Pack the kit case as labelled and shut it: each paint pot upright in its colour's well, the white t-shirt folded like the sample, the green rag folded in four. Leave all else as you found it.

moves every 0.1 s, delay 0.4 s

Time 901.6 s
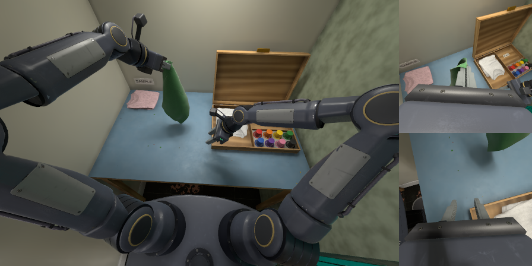C555 R510647343450586512524500597042e587550293 L471580385545565562581500441002e427532274 E505555

R502502481499498497500 L520506511500507500500
R501502484499498497496 L519510510500506500500
R501502486499498496500 L519512509501506500500
R500502486499498496500 L518513509501505500500
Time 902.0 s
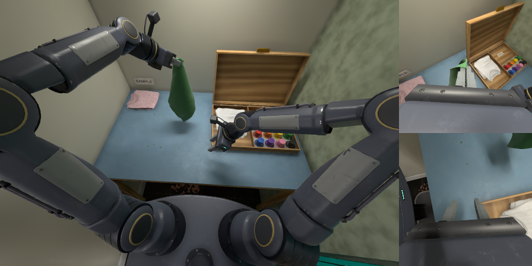C555 R511648334453588510520499598042e586547290 L479581390551564557574500433002e429533281 E505555

R499503487500498496500 L517514509500505500500
R500503487500498496500 L516514508500505500500
R499502488499498497500 L511517503500504500500
R500502489499498497500 L505519497501504499500
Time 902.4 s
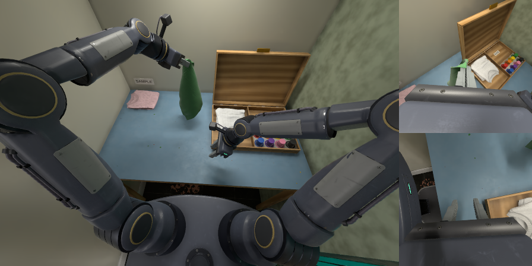C555 R512649327458590507517500599038e584544287 L489585395557564551566500425002e433536292 E505555

L495517490
L488514486500501500500
R499499499 L485512484
L485513484
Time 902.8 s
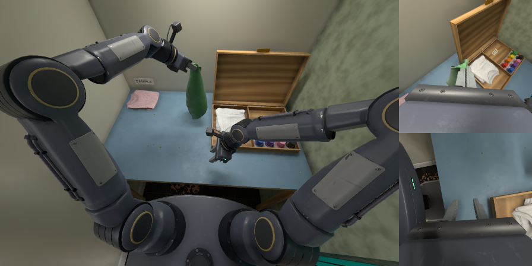C555 R512650322462592506515500599038e581542286 L494592398560565547562500421002e434539297 E505555

L486513484499500501500
L485514483498500502500
L485515483498500503500
L486516484498500503500
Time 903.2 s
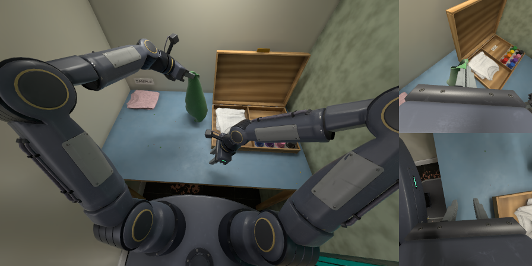C555 R512651321463593505514500599038e580542286 L489599393561564546560500420002e429538294 E505555

L487516484498500503500
L486516484497500503500
L486516484497500504500
L487515485498500504500
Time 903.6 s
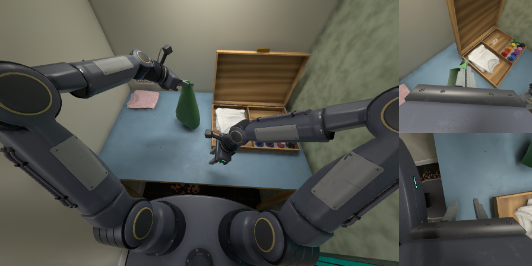C555 R512651321463593505514500599038e581542286 L483606386559567545560500420002e426537290 E505555

L488514486498500503500
L489512488498501502500
L493508491498501502500
L496505494
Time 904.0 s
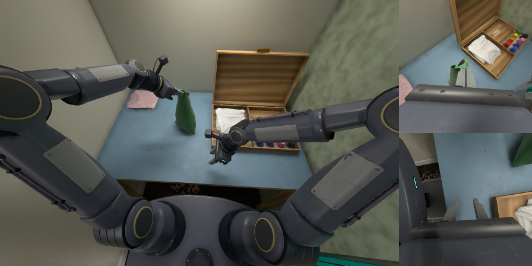C555 R512651321463593505514500599038e581542286 L477613380556571542560500420002e425537287 E505555

L498502497
hold
hold
hold
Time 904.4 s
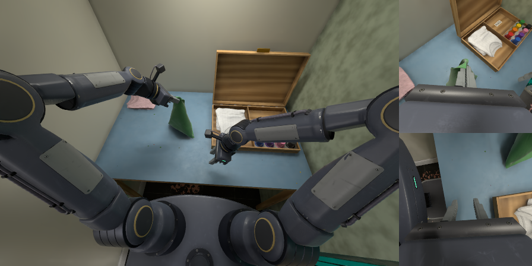C555 R512651321463593505514500599038e581542286 L474618376554574540560500420002e424536286 E505555

hold
hold
hold
hold
